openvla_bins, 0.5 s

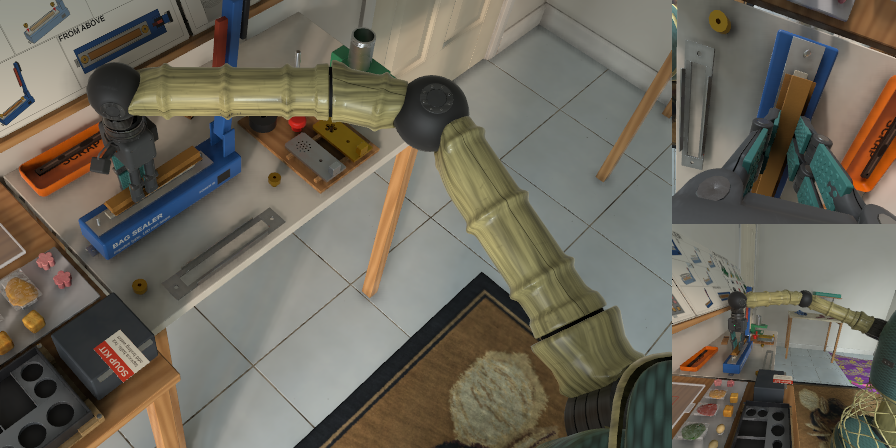R -352 -74 1333, -7 56 83, -71 -61 35, 21. Base. Camera 1172, 10 -58 -81

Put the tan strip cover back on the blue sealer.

123 132 125 131 126 128 36 128 128 128
